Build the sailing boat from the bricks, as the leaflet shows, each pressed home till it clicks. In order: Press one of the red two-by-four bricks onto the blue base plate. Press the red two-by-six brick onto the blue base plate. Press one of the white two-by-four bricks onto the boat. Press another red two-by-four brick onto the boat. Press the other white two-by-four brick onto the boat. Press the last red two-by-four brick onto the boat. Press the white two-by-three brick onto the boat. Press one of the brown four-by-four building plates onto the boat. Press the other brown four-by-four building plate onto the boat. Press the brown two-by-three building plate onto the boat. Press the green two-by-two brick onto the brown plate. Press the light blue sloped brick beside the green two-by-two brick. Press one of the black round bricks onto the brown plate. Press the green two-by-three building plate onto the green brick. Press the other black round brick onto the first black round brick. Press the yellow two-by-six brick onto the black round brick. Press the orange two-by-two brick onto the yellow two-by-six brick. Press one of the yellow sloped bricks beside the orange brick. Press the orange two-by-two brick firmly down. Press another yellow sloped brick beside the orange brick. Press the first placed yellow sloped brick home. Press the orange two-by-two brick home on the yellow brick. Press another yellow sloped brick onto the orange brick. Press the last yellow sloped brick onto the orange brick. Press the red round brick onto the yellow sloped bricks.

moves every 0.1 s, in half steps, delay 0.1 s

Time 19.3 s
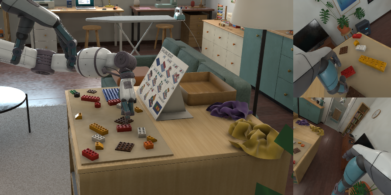C520 R435558492500600500600500499119t521486652i530630654m506630655e344571425 L478662643500600500475500597022t524472633i525412635m508446593e373621713

L496512493
L494526484
L490536477
R500500500 L491542481
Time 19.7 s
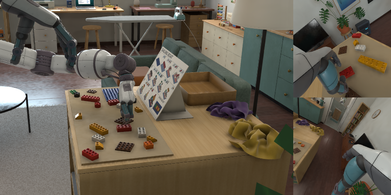C520 R435558493500600500600500499119t521486652i530630654m506630655e344571425 L477666641500600500475500597022t524472633i525412635m508446593e373623712

L495542491
L499532498
L500518500
L500508500
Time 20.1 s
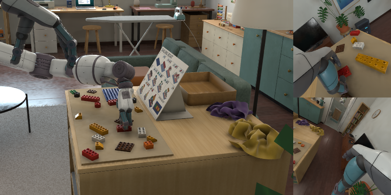C520 R435558493500600500600500499119t521486652i530630654m506630655e344571425 L477673640500600500475500597022t524472633i525412635m508446593e372626711

hold
hold
hold
Lt500497500i500504500
Lt500493500i501507500
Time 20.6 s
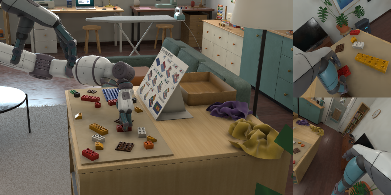C520 R435558493500600500600500499119t521486652i530630654m506630655e344571425 L477673640500600500475500597022t524471633i525413635m508446593e372626711

Lt500490500i501510500
Lt500490500i501505500
Lt500498500
Lt501500497i501505497m500500498
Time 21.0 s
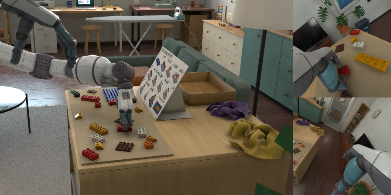C520 R435558493500600500600500499119t521486652i530630654m506630655e344571425 L477673640500600500475500597012t524465634i526418636m508446593e372626711

Lt501495496i502511495m500501496
Lt501489494i502515493
Li502513494m500500496
Lt501485494i503516494m500500496
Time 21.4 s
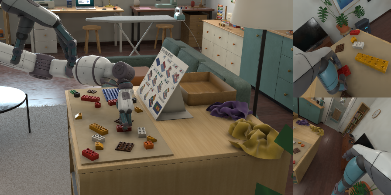C520 R435558493500600500600500499119t521486652i530630654m506630655e344571425 L477673640500600500475500597012t524466633i526420635m508446589e372626711

L500498500m500500496
L501492502m500500496
L499480511500496500500m500500496
L497464524500490500500
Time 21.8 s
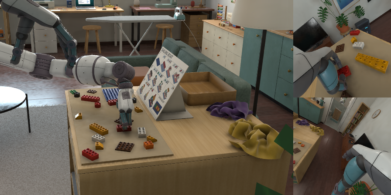C520 R435558493500600500600500499119t521486652i530630654m506630655e344571425 L477672640500600500474500597012t524466634i527421636m508446583e372626711

L490456549500478500500m501500496e473476545
L485458577500466500500e450472565
L479470606500454500500e431474579
L476486622500446500500m500498499e417476581
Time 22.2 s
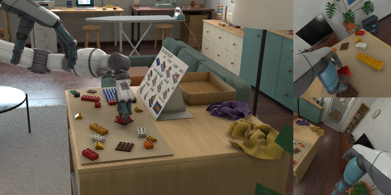C520 R435558492500600500600500499119t521486652i530630654m506630655e344571425 L474664654500600500454500589012t524466634i527421636m509446580e363621723

L475496629500442500500
L476498630499442498500
L476500630499442498500
L476500630500442500500
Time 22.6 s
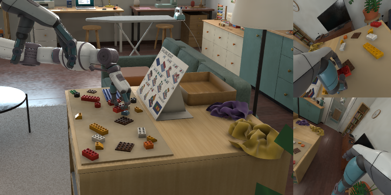C520 R435558493500600500600500499119t521486652i530630654m506630655e344571425 L469663680500600499423500564013t524466634i527421636m509444579e345616737

L474498632502442499500
L474500632502442499500e426454549
L476500630502442499500e433452542
L476498630502442499500
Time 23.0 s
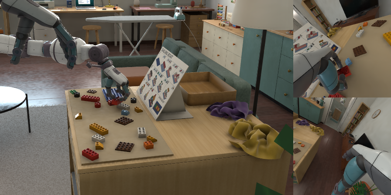C520 R435558493500600500600500499119t521486652i530630654m506630655e344571425 L465663706500600499404500528013t524466634i527421636m509444579e331607747

L476500627502442499500
L475504626502444499500
L478508615502450499500
L481514597503458500500
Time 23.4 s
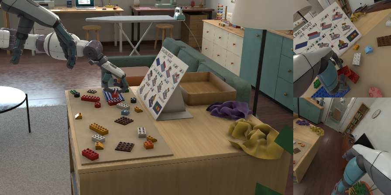C520 R435558493500600500600500499119t521486652i530630654m506630655e344571425 L460664731500600499401500490013t524466634i527421636m509444579e321600752

L487522567503470500500
L493524538503482500500
L498520515
L500512503500498500500
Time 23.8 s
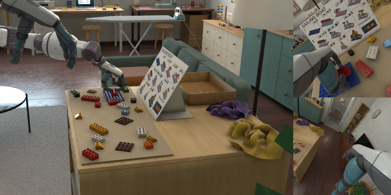C520 R435558493500600500600500499119t521486652i530630654m506630655e344571425 L458668740500600500403500475013t524466634i527421636m509444579e319600752

L500506500500498500500t503485493
hold
hold
hold
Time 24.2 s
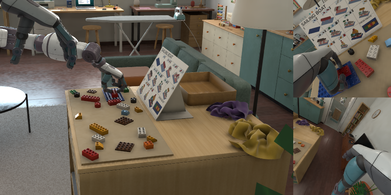C520 R435558493500600500600500499119t521486652i530630654m506630655e344571425 L458669741500600500403500474013t525466634i527421636m509444579e319600752

L501504502498496501500
L501508504496492501500
L501512504496492501500
L501512502498494501500
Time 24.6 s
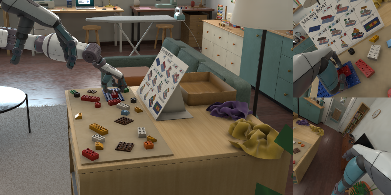C520 R435558493500600500600500499119t521486652i530630654m506630655e344571425 L458670741499600498404499470013t525466634i527421636m509444579e320601752

L501512502
L500510500
hold
L500508500498500501500
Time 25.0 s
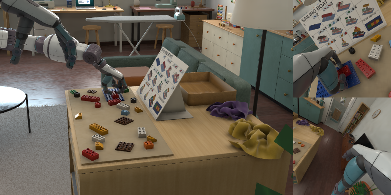C520 R435558492500600500600500499119t521486652i530630654m506630655e344571425 L458671741499600498405499469013t526466634i527421636m509444579e320602752

hold
hold
L500508500500500500500
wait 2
L500504500500506500500
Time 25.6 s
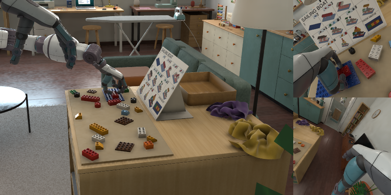C520 R435558492500600500600500499119t521486652i530630654m506630655e344571425 L458671741499600497405498469013t526466634i527421636m509444579e320602752

L500502500500510500500
L497502500500510500500
hold
hold
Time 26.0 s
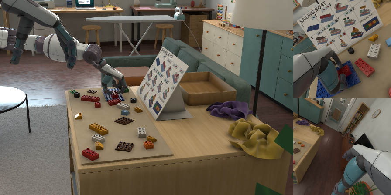C520 R435558493500600500600500499119t521486652i530630654m506630655e344571425 L458671741499600497403498474013t526466634i527421636m509444579e320601752

L500502497
L502502499
L500502500
L500502503
L501502504
hold
L503502500
L502502499
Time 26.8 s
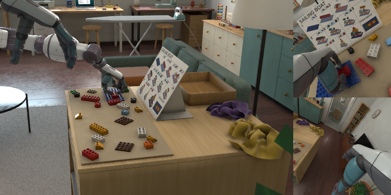C520 R435558492500600500600500499119t521486652i530630654m506630655e344571425 L458671741499600497403498474013t526466634i527421636m509444579e320601752

L500504500
L500506500
L500510500
L498518501
L497526503
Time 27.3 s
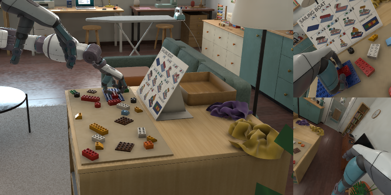C520 R434558492500600500600500499119t521486652i530630654m506630655e344571425 L458671741499600497403499474013t526466634i527421636m509444579e320602752

L495534504
L495538504t500485493i502516492
L497536503
L497530503
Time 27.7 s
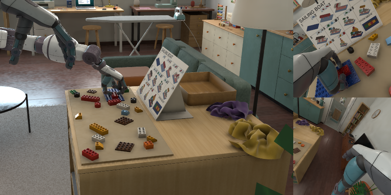C520 R434558492500600500600500499119t521486652i530630654m506630655e344571425 L458672741500600497403499474013t526466633i527420635m509444579e320602752

L498524501
L498516501e501496502
L498514501
hold
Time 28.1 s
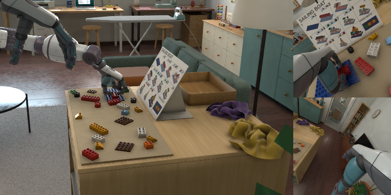C520 R435559492500600500600500499119t521486652i530630654m506630655e344571425 L458672741500600497403499474013t526466633i527420635m509444579e320601752

hold
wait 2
L498510501t500493497i501509497
L500508500t501500500i500501500
L500504500t500501500i500499500
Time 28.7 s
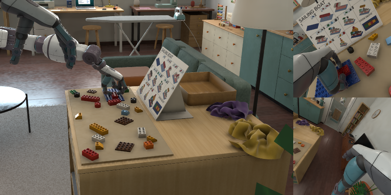C520 R435558492500600500600500499119t521486652i530630654m506630655e344571425 L458672741499600497403499474013t526466633i527420635m509444579e320601752

L500500500
L500496500t500502500i500498500
L500488500t500502500
L500472500500498500500t500505500i499495500m500500501
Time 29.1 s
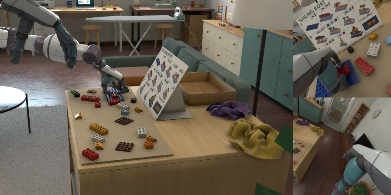C520 R435558493500600500600500499119t521486652i530630654m506630655e344571425 L458672741499600497403498474016t526468633i527418635m509444579e320601752

L496458498500496500500t499504500i498494500m500501506
L485454495502486499500m500502509
L470464489502474499500t499501500m499502509
L447480482501456502500t499500500m499500507
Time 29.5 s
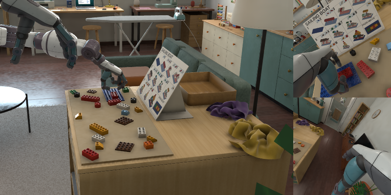C520 R435558493500600500600500499119t521486652i530630654m506630655e344571425 L455664740500600498406499465022t525472633i525412635m509446588e317596754

L432490477501442502500m500499505
L422498472503432500500
L418500471503430500500
L418502471503428503500
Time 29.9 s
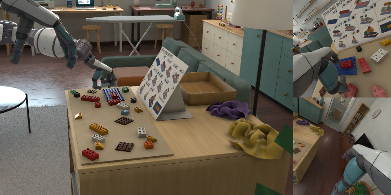C520 R435558493500600500600500499119t521486652i530630654m506630655e344571425 L441662735502600498429500429023t524472633i525412635m509445593e312592755

L422500472503430503500
L434502476503440503500
L446502481503454503500
L465502488501470504500e510510496
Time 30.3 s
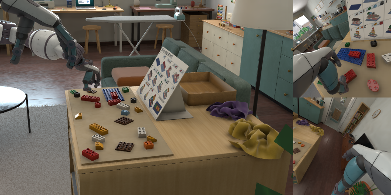C520 R435558493500600500600500499119t521486652i530630654m506630655e344571425 L427662731502600500464501407023t524472633i525412635m509445593e312593755

L481502493500484506500
hold
L499504498500498503500
hold
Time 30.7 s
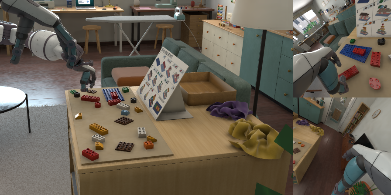C520 R435558493500600500600500499119t521486652i530630654m506630655e344571425 L424662730500600500471500404023t524472633i525412635m509445593e313594755

hold
hold
L503506500
L504512502
L511528504
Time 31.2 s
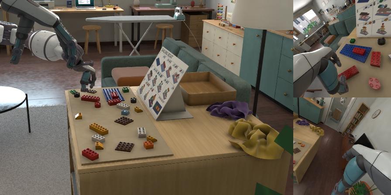C520 R435558493500600500600500499119t521486652i530630654m506630655e344571425 L425663730500600500471500404023t524472633i525412635m509445593e314595755

L515540505500498500500
L511550504
L506548500
L501534502
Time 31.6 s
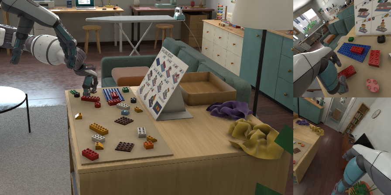C520 R435558493500600500600500499119t521486652i530630654m506630655e344571425 L427671731500600500472500404023t524472633i525412635m509445593e315600753

L500518500
L499506498
L499504498
hold
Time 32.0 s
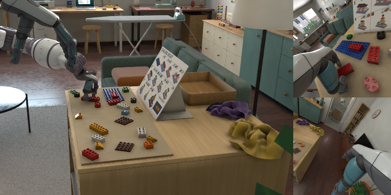C520 R435558493500600500600500499119t521486652i530630654m506630655e344571425 L427674731500600500472500404023t524472633i525412635m509445593e316601753

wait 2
Lt500497500i500503500
Lt500493500i501507500
Lt500490500i501509500
Lt500490500
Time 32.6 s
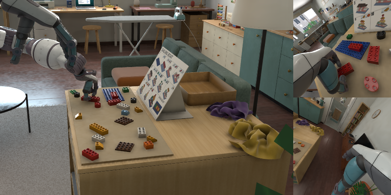C520 R435558493500600500600500499119t521486652i530630654m506630655e344571425 L427675731500600500472500404016t524468633i526417635m509445593e315601753

Lt500499500i499500500
Lt500501498i500503498m500500499
Lt500502498m500500497
Lt500499499i501505499m500500496
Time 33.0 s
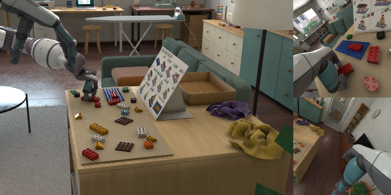C520 R435558492500600500600500499119t521486652i530630654m506630655e344571425 L427674731500600500472500404014t524466633i526419635m509445592e315601753

L500496500
L500490500
L504476505500504500500
L511456512500512500500t500496499i500505499
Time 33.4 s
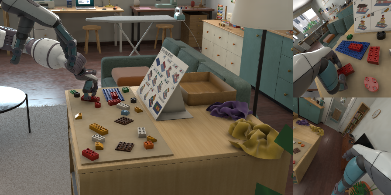C520 R435558493500600500600500499119t521486652i530630654m506630655e344571425 L427673731500600500472500404013t524466633i526420635m509445589e315600753

L521444524500524500500t500495498m500500499
L531446539500538500500i501506498m500500498
L542460554500550500500t500493497i501507497
L548478561500558500500
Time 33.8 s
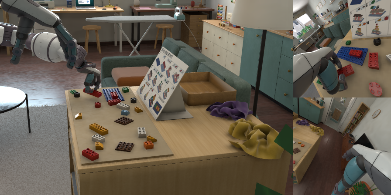C520 R435558493500600500600500499119t521486652i530630654m506630655e344571425 L432663736500600500454500411013t524466634i526420636m509445587e312592755

L552494566499562498500t501493497i502509496m500500498
L554502567497562497500
L552504569497562497500t501491497i502510496m500500498
L552508566497562497500
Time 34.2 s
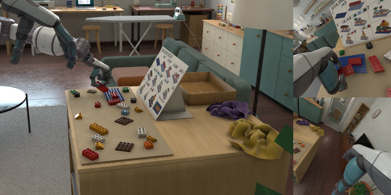C520 R435558493500600500600500499119t521486652i530630654m506630655e344571425 L442662749499600500422499438013t524466634i527421636m509445585e310588756

L547510560499556496500
L539512551499546496500t501489495i501511495m500500499
L529508536500532497500e514512495
L517506520500518497500
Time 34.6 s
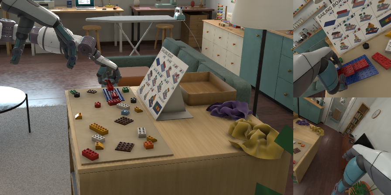C520 R435558493500600500600500499119t521486652i530630654m506630655e344571425 L451664760500600499405500470013t524466634i526421636m509445584e313592755

L508502509500508497500t501488494i502512494m500500498
hold
Lt501486494i502513494m500500498
hold
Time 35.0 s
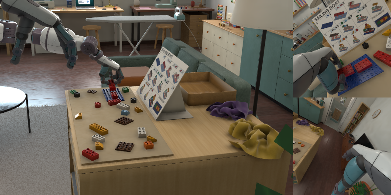C520 R435558493500600500600500499119t521486652i530630654m506630655e344571425 L453664761501600499403501475013t524466634i526421636m509445582e313592755

Li503514493m500499499
Lt502485493i503515493m500499499
hold
L500500500496500501500t502484493i503516492m500500498
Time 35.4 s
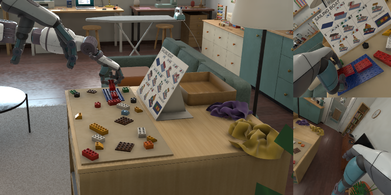C520 R435558493500600500600500499119t521486652i530630654m506630655e344571425 L453664761501600499403501475013t525466634i527421636m509444581e313592755

L500502500487500501500
L501506502483498502500
L501510502484498500500
L503516500486498499500
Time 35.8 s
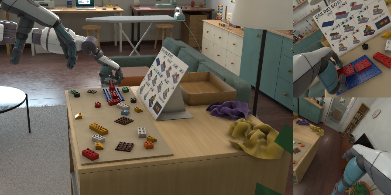C520 R435558493500600500600500499119t521486652i530630654m506630655e344571425 L453665761501600490403498474013t525466634i528421636m509444579e314593755

L501524502483500499500
L501528502484500500500
L502526499
L502520496497498500500
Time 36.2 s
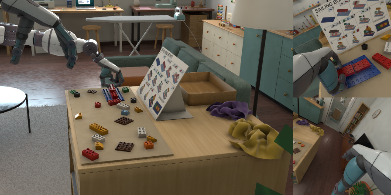C520 R435558493500600500600500499119t521486652i530630654m506630655e344571425 L453670761501598481403496474013t525466634i528421636m509444579e315596754

L500512494
L500506497
hold
hold
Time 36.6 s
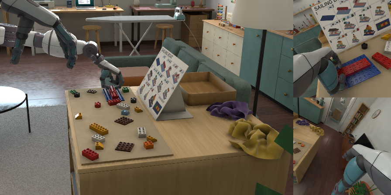C520 R435558493500600500600500499119t521486652i530630654m506630655e344571425 L454671760501598481404496474013t525466634i528421636m509444579e315597754

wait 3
L499504498500496500500t503480491i502518490
L499502498500492500500i502519490
L497502497501492502500
Lt503479490
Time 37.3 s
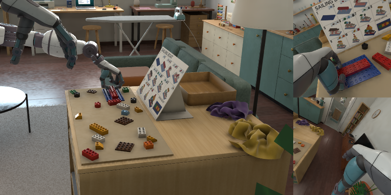C520 R435558493500600500600500499119t521486652i530630654m506630655e344571425 L453671760502598481405496471013t524466634i527421636m509444579e315596754

L500502500t503479490
L501502502
L504502502
L505502503
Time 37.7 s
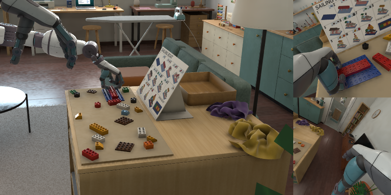C520 R435558492500600500600500499119t521486652i530630654m506630655e344571425 L453671760501598481405495470013t524466634i527421636m509444579e315596754

L503504503
L498510501
L497520503
L495532504
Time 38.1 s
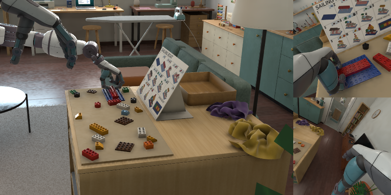C520 R435558492500600500600500499119t521486652i530630654m506630655e344571425 L454671760502598481405496470013t524466634i527421636m509444579e315597754

L494542505498500501500
L492550507
L494548505t501480491i503520490
L495544504
